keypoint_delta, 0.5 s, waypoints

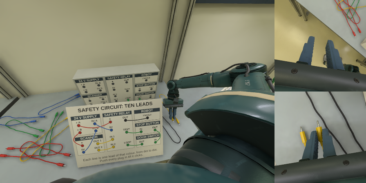R 224 536 383, 3 88 -48, -100 0 -7, 11. L -520 212 -87, -26 90 35, 80 0 60, 25. Base. Head -37 40. Camera 586, 0 64 77, 100 0 0

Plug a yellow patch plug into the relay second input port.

R424432514427497494452497516 L500500500500500500500500500 B500500500
